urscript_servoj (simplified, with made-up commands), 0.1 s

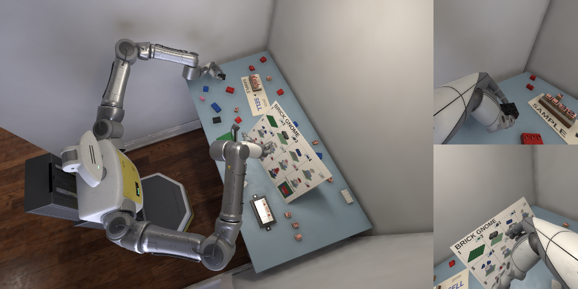R joints 93 52 -55 93 -118 81 -55, 719 -53 1065, 43 62 -66, 71 -68 -18, 104, tips 9 -10 133, 25 112 135, 7 113 135, -11 113 131. L joints 101 82 -121 87 -130 30 -39, 742 512 843, 64 -32 -69, -43 -90 2, 16, tips 15 -28 134, 16 -71 136, 7 -49 67, -11 -46 60. Torso joints 526. Base. Camera 463 -411 1959, 8 40 -91, 95 -32 -5
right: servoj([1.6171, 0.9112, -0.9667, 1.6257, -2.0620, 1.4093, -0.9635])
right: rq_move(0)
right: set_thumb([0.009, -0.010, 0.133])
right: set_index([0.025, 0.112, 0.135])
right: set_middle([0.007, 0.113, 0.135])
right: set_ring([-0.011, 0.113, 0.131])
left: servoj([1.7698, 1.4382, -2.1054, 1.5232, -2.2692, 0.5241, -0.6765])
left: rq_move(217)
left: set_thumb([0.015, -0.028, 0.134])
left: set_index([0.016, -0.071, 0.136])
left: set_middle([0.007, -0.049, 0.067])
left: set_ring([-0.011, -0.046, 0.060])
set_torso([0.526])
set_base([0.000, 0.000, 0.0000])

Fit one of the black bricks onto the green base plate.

left: servoj([1.8557, 1.3729, -2.1363, 1.5232, -2.0268, 0.6048, -0.7854])
left: rq_move(254)
left: set_thumb([0.015, -0.040, 0.131])
left: set_index([0.018, -0.059, 0.133])
set_base([0.000, 0.000, 0.0001])
